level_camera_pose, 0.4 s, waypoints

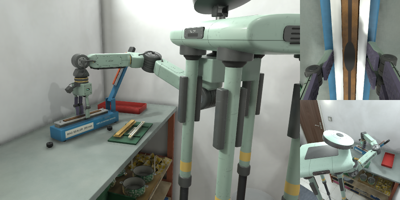R -316 347 1135, 0 100 0, -81 0 59, 47. Base. Camera 436, 0 24 97, 100 -1 0
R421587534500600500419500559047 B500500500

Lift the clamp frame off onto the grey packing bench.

R421583533500600500419500559038
